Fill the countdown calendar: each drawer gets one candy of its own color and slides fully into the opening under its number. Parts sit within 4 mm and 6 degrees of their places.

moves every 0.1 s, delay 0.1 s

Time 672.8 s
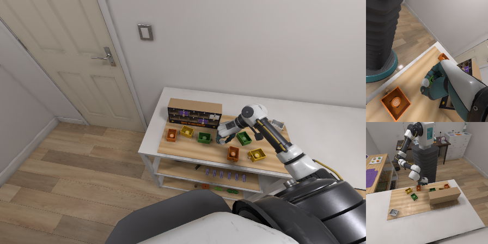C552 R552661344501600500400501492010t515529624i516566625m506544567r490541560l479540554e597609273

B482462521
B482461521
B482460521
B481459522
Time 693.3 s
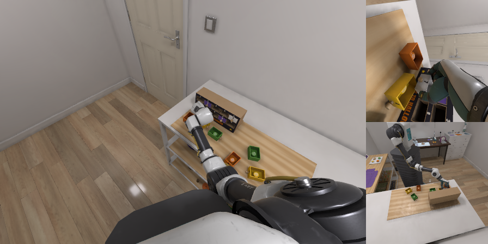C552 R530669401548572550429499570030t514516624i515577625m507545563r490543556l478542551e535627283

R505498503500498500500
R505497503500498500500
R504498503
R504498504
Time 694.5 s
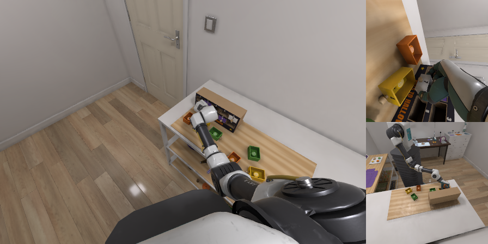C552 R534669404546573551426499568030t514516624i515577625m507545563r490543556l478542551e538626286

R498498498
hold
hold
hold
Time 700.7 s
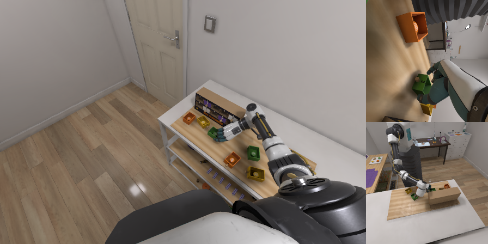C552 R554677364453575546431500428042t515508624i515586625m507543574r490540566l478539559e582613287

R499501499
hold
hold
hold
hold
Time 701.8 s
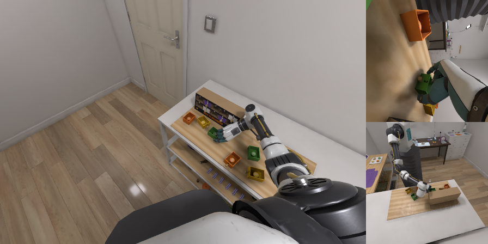C552 R554679364453576546431500428042t515508624i515586625m507543574r490540566l478539559e581613288

Rt500511500i500488500
Rt500510500i500488500
Rt500500499i500497500
Rt501506499i501493499m500500498r500500499l500500499
Rt501512498i502488497m500500497r500500497l501500497
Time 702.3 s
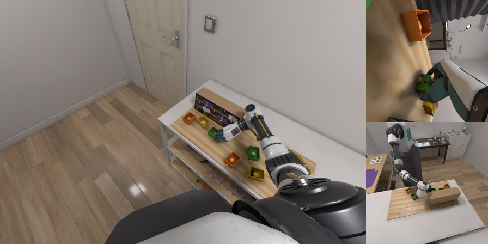C552 R554679364453576546431500428031t515514624i514578626m507543574r490540566l478539559e581613288

Rt501514498i502487497m500500497
R499497499t501517498i502485498m500500497r500500497
R499489499i501486498m500500497r500500497l501501498
R497480501502501501500m500500497l500500498
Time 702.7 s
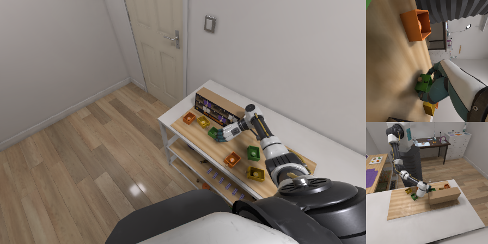C552 R554679364453576545431500428030t515515624i516576625m507544570r490540562l479539556e581613288

R488473508504507503500t500515498i501485497m500500497r500500497l500500498
R477471515506514505500m500500497r500500497l500500498
R468475522505522504500
R465481525504527502500m500500497r500501498l500501498
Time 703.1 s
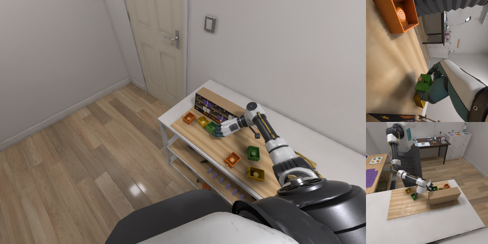C552 R548669369456571555423501437029t515515624i515576625m507544566r491540559l479540553e586612284

R466487525502531501500
R470490523502532501500
R475491519502532500500t501515498m500501498r499501499l500501499
R479491515502531500500
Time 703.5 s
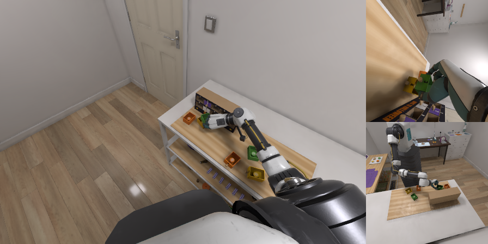C552 R538665379480569569404501472029t515515624i515576625m507544564r491541557l479541552e583618277

R484492511502529500500
R488492508501529500500r500501499
R492492506500528499500
R495491504500528499500
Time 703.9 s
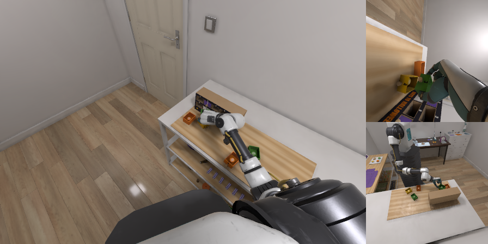C552 R533662383507569572400500510030t515515624i515576625m507545562r490542556l478541551e570627271

R497490502500528499500
R499490500499528500500
R501490500499528500500
R504491502498526500500
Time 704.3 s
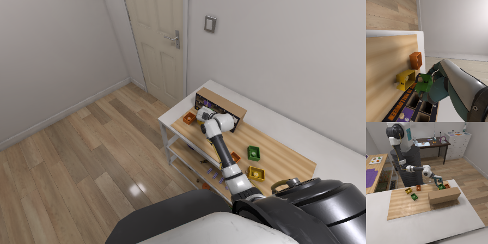C552 R534658384532570564410500544030t515515624i515576625m507545562r490542556l478541551e554632266

R506492504498521501500
R508494506497516501500
R506496504498509501500
R502497502499504500500
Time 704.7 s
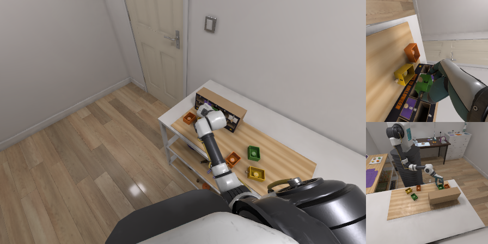C552 R537656385546572552425500566030t515515624i515576625m507545562r490542556l478541551e545633268

hold
hold
hold
R499497500498502502500
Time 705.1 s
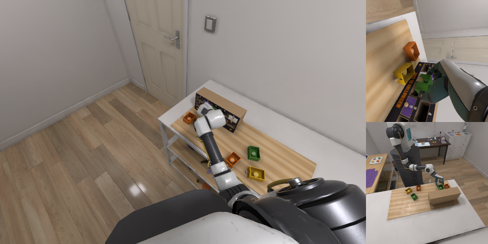C552 R537656385547572551426501567030t515515624i515576625m507545562r490542556l478541551e544632269

R499495503494506505500
R500493506491509507500
R500492506490508507500
R500493505491506507500
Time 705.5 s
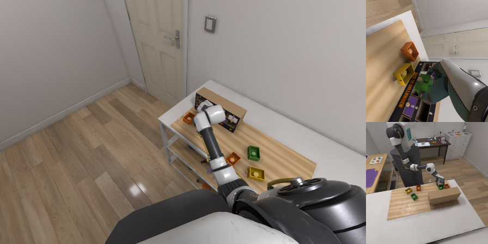C552 R537655387545579541432502573030t515515624i515576625m507545562r490542556l478541551e544631273

R500492504493505506500
R500494503495503504500
R500495502
R500497502
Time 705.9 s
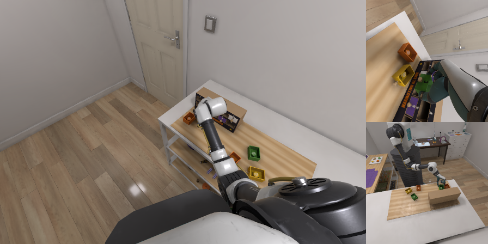C552 R537653388542585531435504576030t515515624i515576625m507545562r490542556l478541551e544629279

R500495502
R499496502
R499497501501500499500
R499500500503500497500
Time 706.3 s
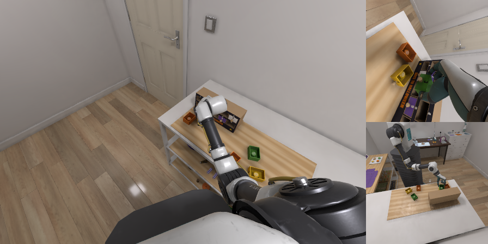C552 R538653389542585531435504576030t515515624i515576625m507545562r490542556l478541551e544628281

R500502499506500495500
R500505499508499493500
R501505499508498493500
R501505499507497494500
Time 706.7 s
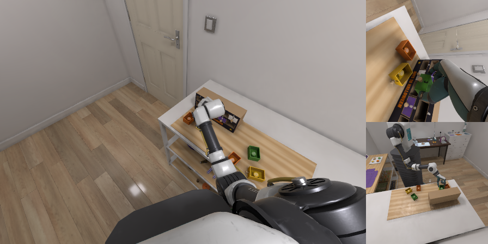C552 R538654390547580538435502576030t515515624i515576625m507545562r490542556l478541551e543629278

R503504499506497495500
R504503500505496496500
R506501501503496497500
R506500501502496498500
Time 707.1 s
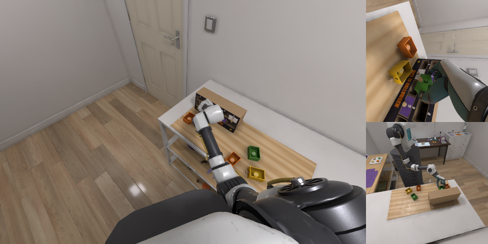C552 R540656390550574545432501573030t515515624i515576625m507545562r490542556l478541551e543631275

R505499502501496499500
R504499503
R505498503500498500500
R505498503500498500500
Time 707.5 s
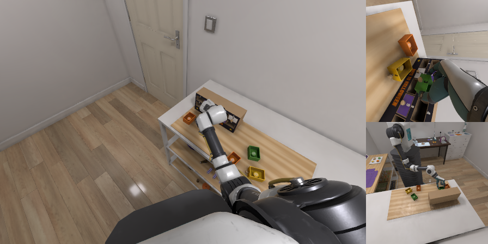C552 R542656391549573548429501570030t515515624i515576625m507545562r490542556l478541551e546631275

R504498503
R504498504
R504498504
R504498504500499500500
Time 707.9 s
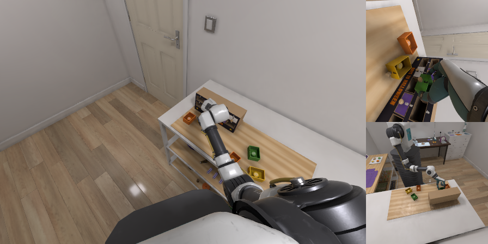C552 R544656393548573549428501569030t515515624i515576625m507545562r490542556l478541551e548630276

R503498503
R502498501
hold
hold
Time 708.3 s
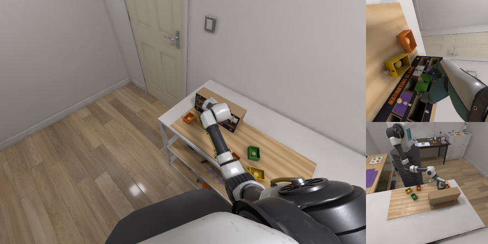C552 R545656394547573549427501568030t515515624i515576625m507545562r490542556l478541551e550629278

hold
hold
Rt500511499i501490499r500501500
Rt500503500i500497500r500501500
Rt500499500i500501500r500499500
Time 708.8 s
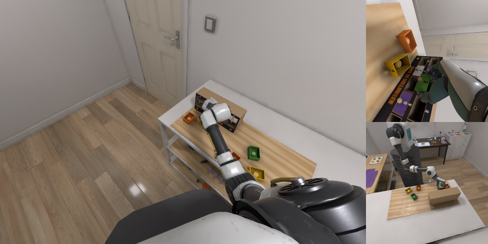C552 R545656394547573549427501568030t515515624i515576625m507545562r490542556l478541551e550629278

Rt500497500i500503500r500499500
Rt500495500i500505500m500500501
Rt500493500i500508500m500499505r500498503l501498502
Rt500496500i500506500m500498507r500499506l500498505
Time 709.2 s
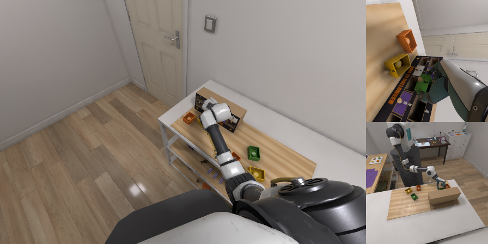C552 R545656394547573549427501568035t515512625i515580625m507545562r490542556l478541551e550629278

Rm500498508l500499504
R498499498m500500506r500500503l500499503
R493499493m500501505r500500502l500500502
R489500487r500500502
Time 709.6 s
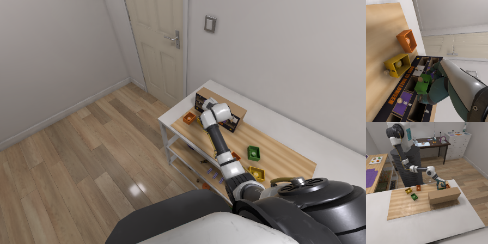C552 R545656394548573549427501568041t515508625i515586625m507543571r490540562l478539556e550629277

R488502478l501500502
R492503473r500500502l501500502
R502504473r500500502
R511503479l500500502
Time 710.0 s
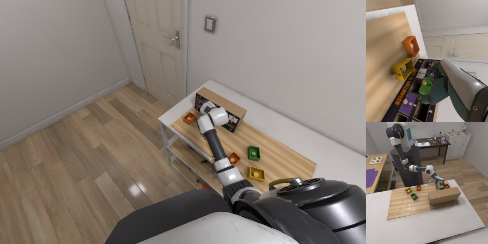C552 R541657387547573549427501568042t515508625i515586625m507544574r490540564l479539558e548632271

R516502489l500500501
R515500499
R515498510
R515499515
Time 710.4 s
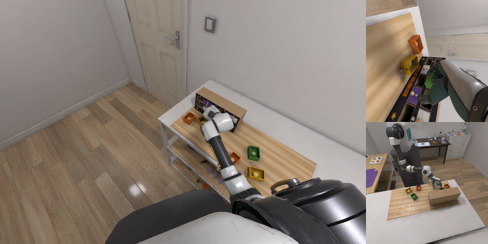C552 R546658383547573550427501568042t515508625i515586625m507544574r490540566l479539559e554632266

R513498515
R509498510i500499500
R504498505
hold
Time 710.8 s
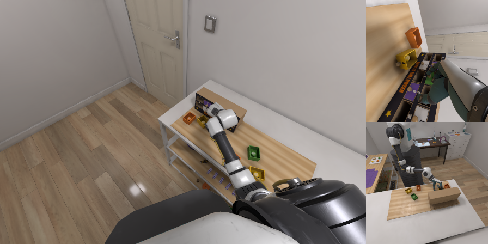C552 R551659387547573549427501568042t515508625i515586625m507544574r490540566l479539559e558630271

hold
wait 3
R499499499
hold
hold
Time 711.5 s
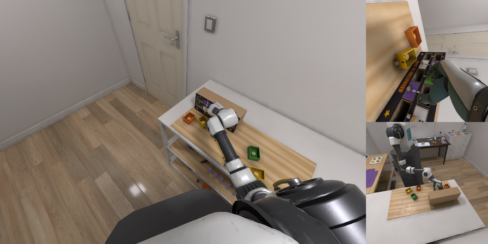C552 R552658388547573549427501568042t515508625i515586625m507544574r490540566l479539559e558630271

hold
R492497491500501501500i500501500
R485495484500503504500
R482494482500510510500
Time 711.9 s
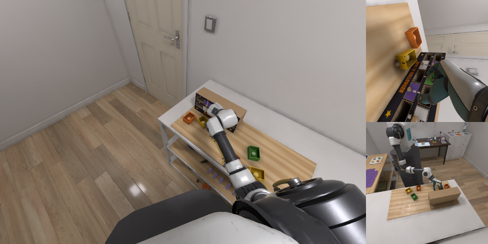C552 R550658386547573549428501569042t515508625i515586625m507544574r490540566l479539559e557630270

R484496486499517517500
R487498492499522522500
R490500496499524524500
R493502498500525525500
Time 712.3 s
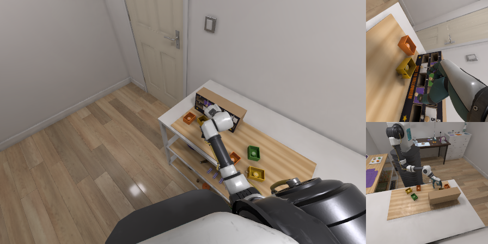C552 R545658382539584539446486583042t515508625i515586625m507544574r490540566l479539559e553632267

R494503499500526525500
R495503500500526525500
R495503500501526524500
R496504501502526524500
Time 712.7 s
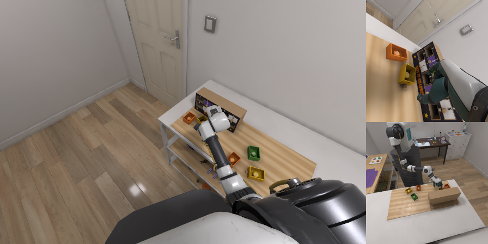C552 R542660381520594528484475595042t515508625i515586625m507544574r490540566l479539559e550633267

R496505501502526524500
R497505502502526524500
R498506501502526524500
R498507502503527524500
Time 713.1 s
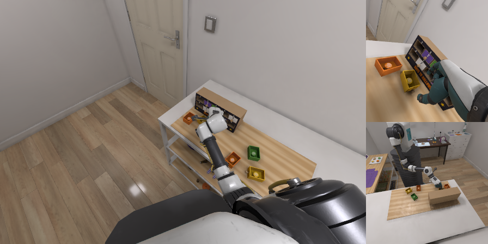C552 R540662382498596527525474593042t515508625i515586625m507544574r490540566l479539559e548633267

R497507502504527523500
R497508502505526523500
R498510502505526523500
R499511503505525521500
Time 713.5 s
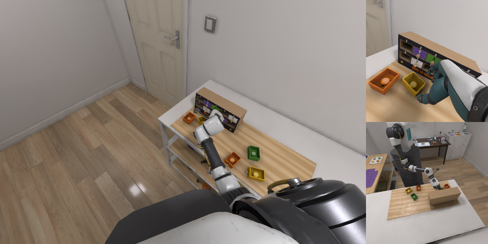C552 R539666383480591536562483577042t515508625i515586625m507544574r490540566l479539559e545633267

R498513503505523519500
R497514503504518515500
R498513502503513511500
R499508501502507506500
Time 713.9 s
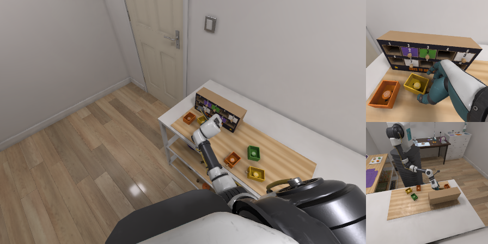C552 R538671385471583548583497556042t515508625i515586625m507544574r490540566l479539559e543633267

hold
hold
hold
R500505500
R500512502
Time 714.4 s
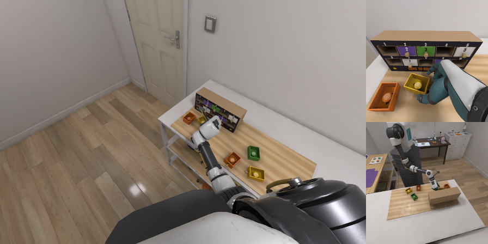C552 R538673385470581550585500553042t515508625i515586625m507544574r490540566l479539559e542633268

R500515502
R499511502
R499505500
hold
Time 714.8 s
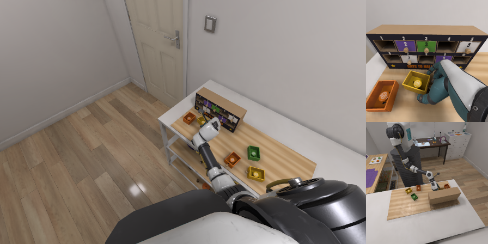C552 R538678386470581550585500553042t515508625i515586625m507544574r490540566l479539559e542632269

hold
Rt500505500i500494500
Rt500511500i500488500
Ri500488500
Rt500510500i500488500
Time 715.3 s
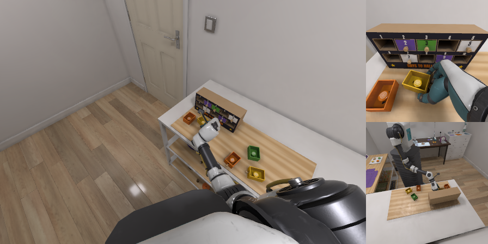C552 R538678386470581550585499553035t515512625i515581625m507544574r490540566l479539559e542632269

Rt500500499i501497500
Rt500506499i501492499m500500498r500500498l500500498
Rt501512498i502487497m500500497r500500497
Rt501514498m500500497l501500497
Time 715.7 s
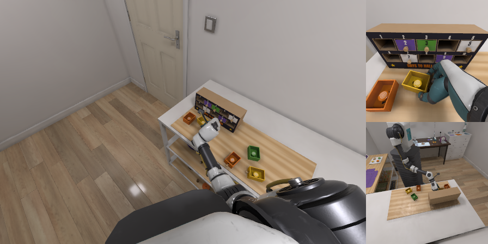C552 R538678386470581550585500553031t515514624i515576626m507544573r490540565l479539558e542632269

R499497500500500501500t501517498i501486498m500500497r500500497
R499488499501501503500i501486498m500500497r500500497l501501497
R500478498501504506500m500500497
R502473494503514507500t501515498i502485497m500500497r500500497l500500498
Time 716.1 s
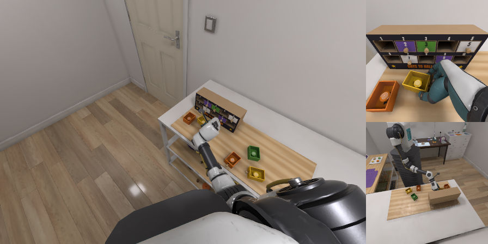C552 R538676386468580551585501552030t515515624i515576625m507544569r491540561l479540555e542632269

R503476490504525508500m500500497l500500498
R503482486503533507500m500500497r499501497l500500498
R503486484502536505500
R504488484501538502500m500500497l500501498
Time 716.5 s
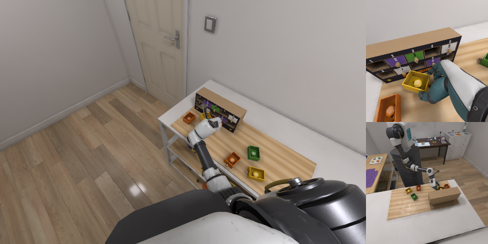C552 R540668382479575562597509522030t515515624i515576625m507544565r490541558l479540553e538633267

R504487484501538500500
R503484486500538499500m500501498r500501499l500501499
R503482488499537499500
R504479492498536498500
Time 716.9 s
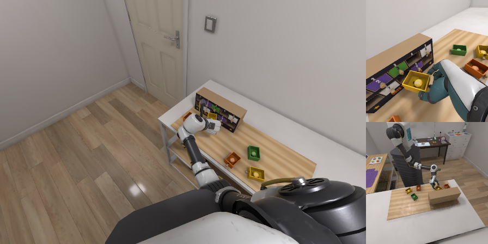C552 R543663377510575566596510473030t515515624i515576625m507544563r490542557l478541551e529630273

R506478495496534497500r500502499l500501500
R507481500494527496500
R508485503492520495500
R506491503494510497500
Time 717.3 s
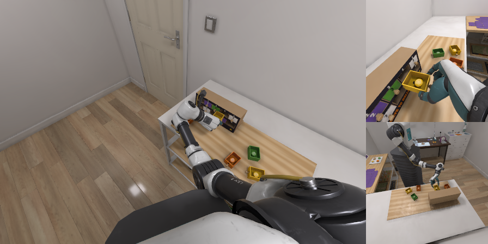C552 R546657375538577552578504437030t515515624i515576625m507545563r490543556l478542551e523623287

R502494501497504499500
hold
R499498498
hold
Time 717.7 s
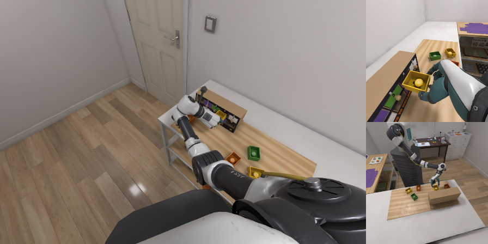C552 R548655375542578546574500432030t515515624i515576625m507545563r490543556l478542551e522619293

R501498499498499502500
R504496499495496505500
R507495499492495508500
R507494499492494508500
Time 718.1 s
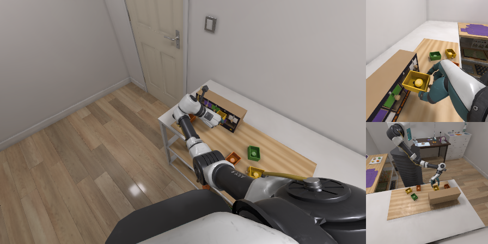C552 R549655375538582544576500435030t515515624i515576625m507545563r490543556l478542551e523619293

R505493500493495508500
R504492500494495507500
R504493500495496506500
R504495500496497503500
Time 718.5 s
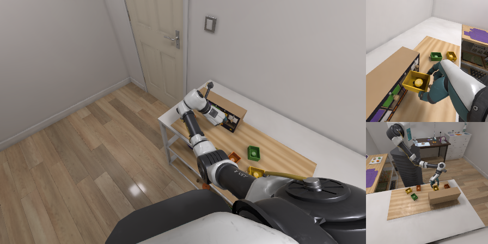C552 R550653376526589538580503440030t515515624i515576625m507545563r490543556l478542551e527619294

R503496501
R502495500
R502495499
R502496499
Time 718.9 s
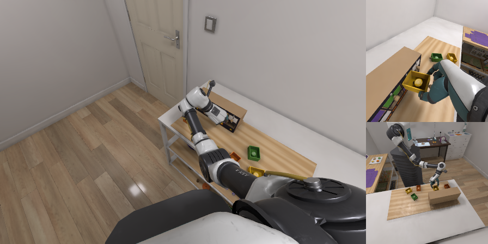C552 R551652376524590536581502441030t515515624i515576625m507545563r490543556l478542551e528619295

R502498499502500499500
R500501499505500496500
R500504499507501494500
R499505500507502493500t502515498
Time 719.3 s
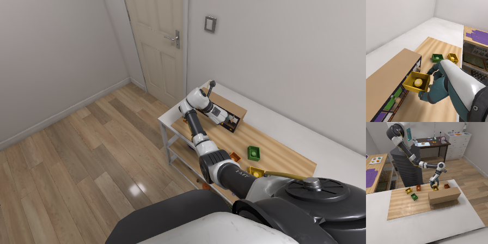C552 R552653376526588539581502441030t515515624i515576625m507545563r490543556l478542551e529620294

R499504501507502493500
R499504501507502493500
R500504502506503495500
R500502504504504497500
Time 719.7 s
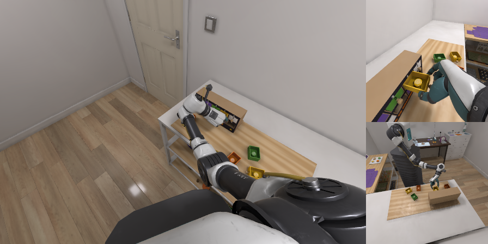C552 R553655377535581546579500439030t516515624i515576625m507545563r490543556l478542551e527620293

R501500505502505498500
R501499505501505499500
R502499504
R502498504501502500500
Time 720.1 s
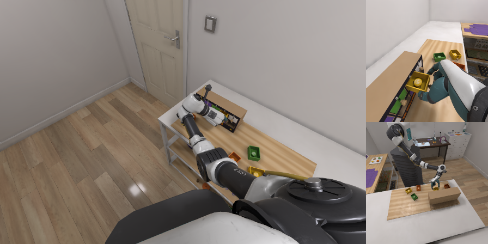C552 R553656379540579546575500434030t516515624i515576625m507545563r490543556l478542551e526618296

R503498504500502500500
R503497504
R503497504500501500500
R504498504
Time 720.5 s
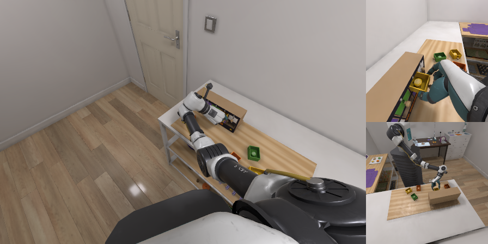C552 R555656381541579545574500433030t516515624i515576625m507545563r490543556l478542551e526616299

R504498504500501500500
R504498504
R503498503
hold
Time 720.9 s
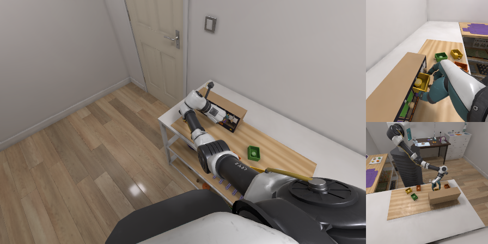C552 R556656383541579545573500432030t516515624i515576625m507545563r490543556l478542551e527614301

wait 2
R499498498t501512498i501488498
Rt500505500i500496500
Rt500499500i500501500
Rt500497500i500503500
Rt500496500i500505500
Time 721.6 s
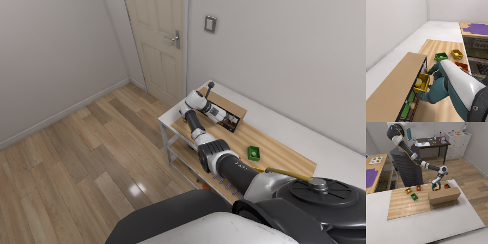C552 R557656384541579545573500432032t516514625i515577625m507545563r490543556l478542551e527614301

Rt500493500i500508500m500499505r500500503l500500502
Rt499496500m500498507r500498506l501498505
Ri500504500m500498508r500496505l501497505
R499498498i500501500m500500506r500498505l501498505
